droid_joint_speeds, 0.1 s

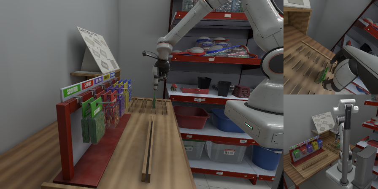R joints 33 23 109 -64 42 88, 526 -405 164, 6 1 -100, 1 -100 -1, 48, tips 21 19 177, 21 114 178, 9 62 105, -14 57 94, -30 55 85. Torso joints 588. Base. Camera 518 644 356, 9 -97 -24, -99 -10 4

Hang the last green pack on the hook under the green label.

[0.00, 0.04, 0.01, -0.05, -0.03, 0.08, 0.65, 0.000, 0.000, 0.000, 0.000, 0.000, 0.000, 0.000, 0.000, 0.000, 0.000, 0.000, 0.000, 0.000, 0.000, 0.000, -0.001, 0.000, 0.000, 0.00]
